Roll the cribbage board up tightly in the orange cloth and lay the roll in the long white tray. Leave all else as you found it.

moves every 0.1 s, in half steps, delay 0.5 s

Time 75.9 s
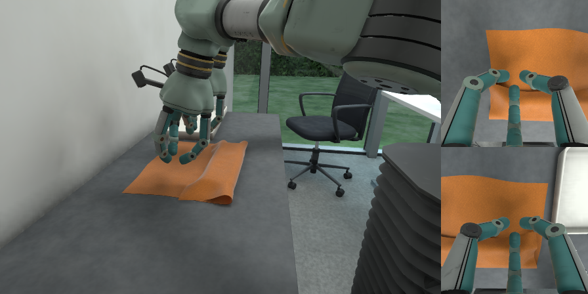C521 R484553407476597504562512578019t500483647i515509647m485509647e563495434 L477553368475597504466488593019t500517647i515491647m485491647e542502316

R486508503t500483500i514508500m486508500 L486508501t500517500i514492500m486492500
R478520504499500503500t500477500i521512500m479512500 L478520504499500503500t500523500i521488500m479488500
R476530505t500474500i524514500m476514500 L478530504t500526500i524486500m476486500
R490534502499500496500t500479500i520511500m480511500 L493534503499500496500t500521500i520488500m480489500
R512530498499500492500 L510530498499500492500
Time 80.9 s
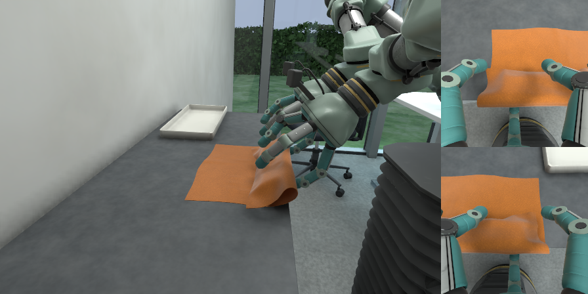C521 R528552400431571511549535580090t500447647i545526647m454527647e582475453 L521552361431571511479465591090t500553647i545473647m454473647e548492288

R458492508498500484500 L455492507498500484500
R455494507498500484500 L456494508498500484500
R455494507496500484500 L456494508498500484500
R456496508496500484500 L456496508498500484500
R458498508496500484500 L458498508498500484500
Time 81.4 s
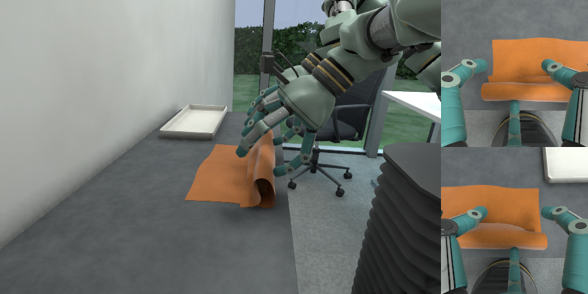C521 R519548402439578510553531579090t500447647i545526647m454527647e583476455 L513548362439578510475469592090t500553647i545473647m454474647e548493287

R466498507497500486500 L466498507497500486500
R475500503498500490500 L475498503498500490500
R488498502 L487498501
hold
R500496500500500500500
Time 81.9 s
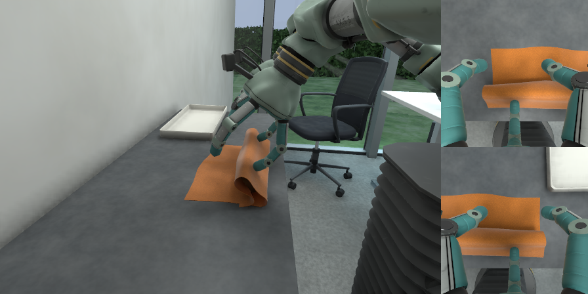C521 R509548403449586508556526578090t500447647i545526647m454527647e579480454 L503548364450586508471474592090t500553647i545473647m454474647e546494290

hold
R502498499
hold
hold
R490500502500500494500 L490500502498500494500
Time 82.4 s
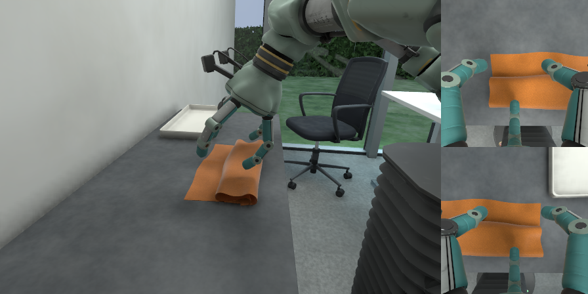C521 R506548404454588507557524578090t500447647i545526647m454527647e577481453 L500548364454588508470476592090t500553647i545473647m454474647e546495292

R474502506499500487500 L474502506498500488500
R450508509498500477500 L450508511496500478500
R432516512495500470500 L432514512495500470500
R426524514493500466500 L425524512495500465500
R430534512494500468500 L430532512496502467500
R447540508494500474500 L448540509496500474500
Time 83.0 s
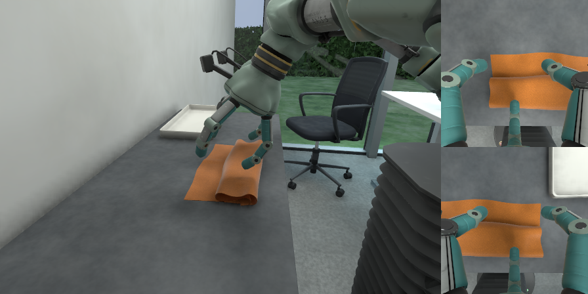C521 R505548404455589507558523578090t500447647i545526647m454527647e577481452 L499548364455589507470477593090t500553647i545473647m454474647e545495292

R469542503497500480500 L468542506497500480500
R498536501497500486500 L497536499497500486500
R523526498498500490500 L522526496499500492500
R543514494 L542514492499500496500
R555504492 L554506490499500498500
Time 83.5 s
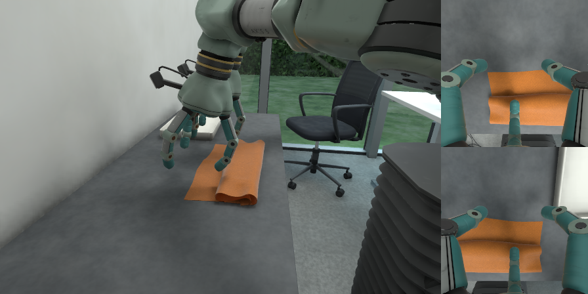C521 R490555406480598503562510577090t500447647i545526647m454527647e565493437 L483555367479598503466490593090t500553647i545473647m454474647e542501311

R560500490 L560500490499500498500
R561498491499500498500 L560498490m500499500
R558500490 L557498491
R552498491 L552498491
R547498493 L548498490501500497500
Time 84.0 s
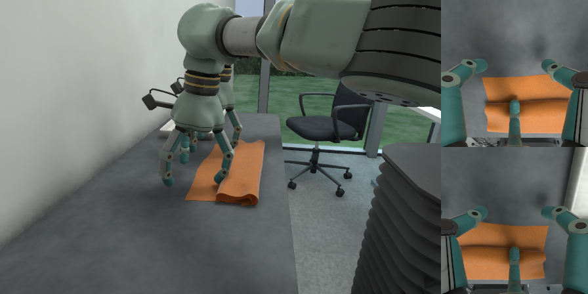C521 R494561406487599502563507577089t500447647i545526647m454527647e564496438 L487561366487599502465494594089t500553647i545473647m454474647e541504311

R540498493 L540498493
R531496497m500500499 L530498495m499500500
R520494497 L520496497
R506486500 L508486499
R498476501501500502500 L500476500499500503500
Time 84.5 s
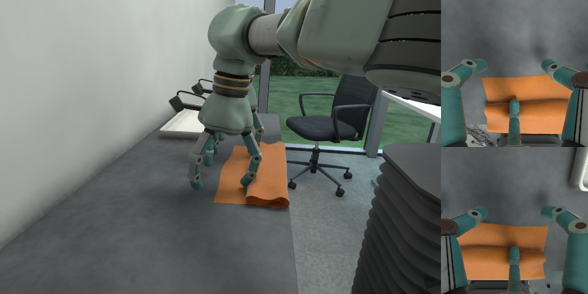C521 R506562404488599502563506577089t500447647i545526647m454526647e568492446 L499561364487599502465494594089t500553647i545473647m455473647e542502302

R500460500503500507500 L498460501501500508500
R508446499502500512500 L506446500501500513500
R530442495503500518500 L528442495503500518500
R555446492502500523500 L554446490505500524500
R579458487505500528500e552450534 L580458486505500528500
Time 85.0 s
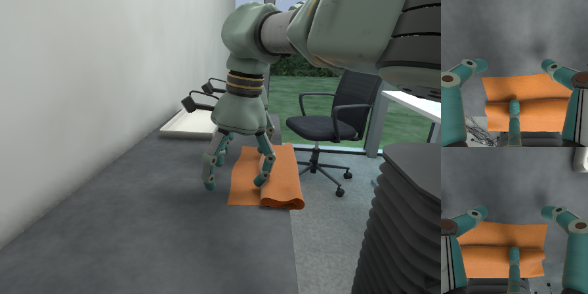C521 R509560403488599502563506577089t500447647i545526647m454526646e570490448 L503560364488599502465494593090t500553647i545473647m454474647e542501300

R595472485505500530500 L597470484505500530500
R602488482505500530500 L603488484505500530500
R602502482505500530500 L600502483505500530500
R589522485506500532500 L589522485506500532500e504502483
R573540489507500534500 L572538487506500532500
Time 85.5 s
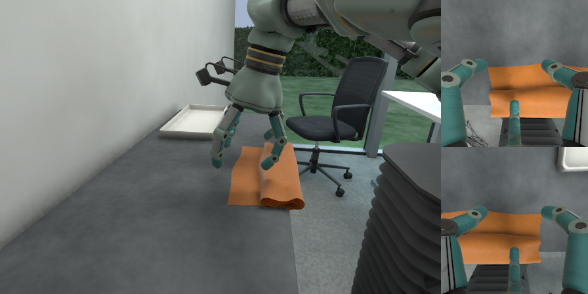C521 R516549402473596504562514577089t500447647i545526647m454526646e578480452 L510549363473596504467486593090t500553647i545473647m454474647e546493293

R548556492507500534500 L548554492505500535500
R528560495505500535500 L526562496505500535500
R504554499503500531500 L504556500506500532500
R487544501502500527500 L486544503506500528500
R471526503503500520500 L472524505503500520500
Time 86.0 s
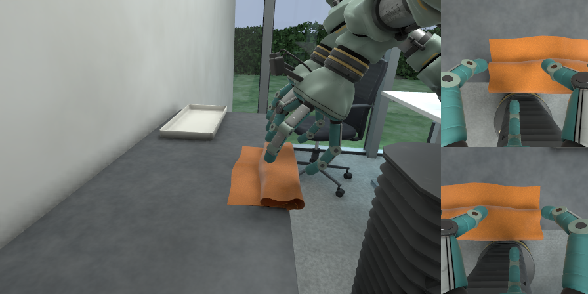C521 R535550399452588508557524578089t500447647i545526647m454526646e586474456 L528550360452587508471476593090t500553647i545473647m454474647e549490286

R465510505503500514500 L466510507501500514500
R466494507502500510500 L468494506
R474484506 L474484506
R484474504e512488508 L484474502
R492464501 L492466501
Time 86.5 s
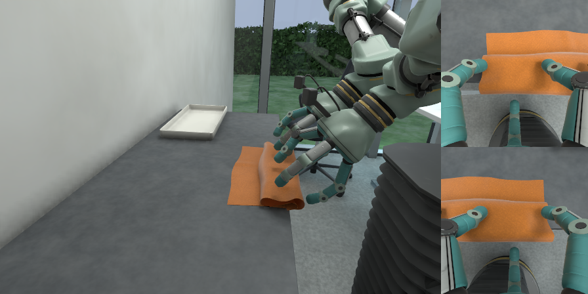C521 R537561399433573511550534579089t500447647i545526647m454526646e580476449 L530561359432573511478465591090t500553647i545473647m454473647e546494291

R494460500499500498500 L496460500
R492458501m500500501 L492458501499500498500
R486460503500500496500 L484460504500500496500
R478462504500500494500 L478462504500500494500
R472468505498500490500 L472468505499500492500m501500500
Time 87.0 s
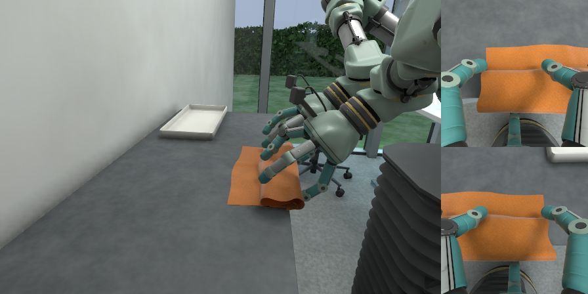C521 R530559400429570512548536580089t500447647i545526647m454527646e579476449 L524558360429570511479464591090t500553647i545473647m454473647e546494291

R465474505498500488500 L468474506498502490500
R462480506498500488500 L462480506498500488500
R460486507497500486500 L460486507499500486500
R460490507497498486500 L457490506498500484500
R458492508496500484500 L458492508498500484500
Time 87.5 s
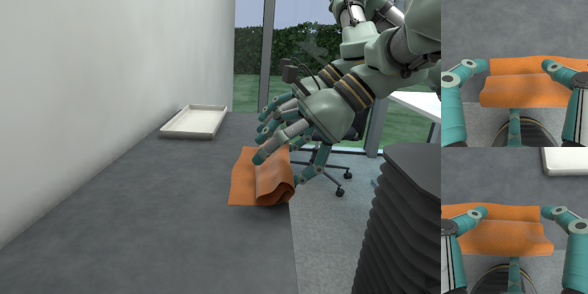C521 R526551400432572512550534580090t500447647i545526647m453527647e584473452 L520551361432572511478465591090t500553647i545473647m454473647e548490288

R458492508498500484500 L458492508498500484500
R456494508497500482500 L458494508498500484500
R455496507497500482500 L455496507497500482500
R457498506496500484500 L456498508498500484500
R465498505498500488500 L464500507497500486500
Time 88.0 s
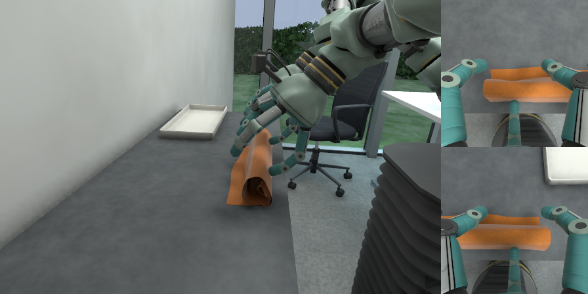C521 R517548402440580510553530579090t500447647i545526647m454527647e583475454 L511548362440580510474470592090t500553647i545473647m454473647e548492287

R474500506498500490500 L474500504498500490500
R486498503
hold
hold
L502496499
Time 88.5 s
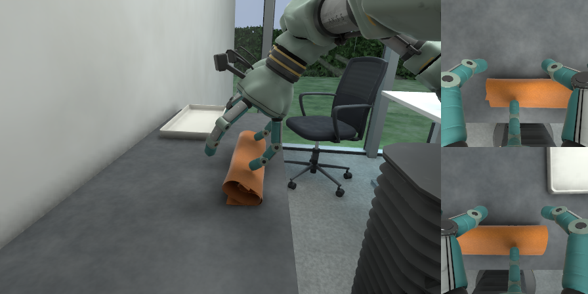C521 R508548403451587508557525578090t500447647i545526647m454527647e580478452 L502548364451587508471475592090t500553647i545473647m454473647e547493290

hold
R502498499t500496500i504502500m497502500
R504498494497506497500t500488500i511506500m490506500 L506496487
R506498487493516494500t500488500i511506500 L511492472499500498500
R511500474489534489500 L521486443
R515502462485550484500 L528482416499500496500
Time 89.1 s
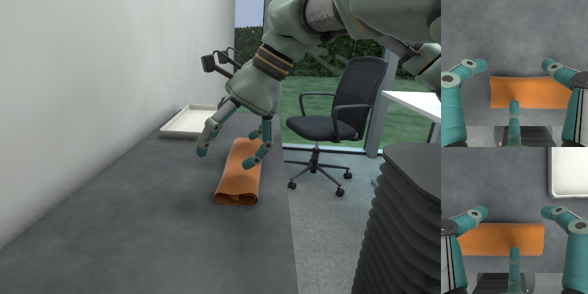C521 R506548404454588508558523578090t500447647i545526647m454527647e578479451 L499548364454588508470476593090t500553647i545473647m454473647e546494292

R520504452479564478500e472504438 L535480396
R520504447476570477500 L539478390500500494500
R521508445475574475500 L542478398500500494500
R522512446475574475500 L542478409
R521516449475572475500 L539480423498500494500
R519516454476566477500 L534482433498500494500
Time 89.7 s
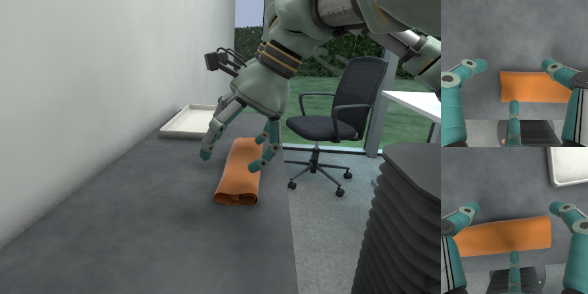C521 R508549399463592510575524561114t500435647i556532647m444532647e574479444 L503546354455589507470477593090t500553647i545473647m454473647e550493279

R516512464482554481500 L530486450
R512508476487538488500 L523488465499500496500
R509504486493522492500
hold
L503496501
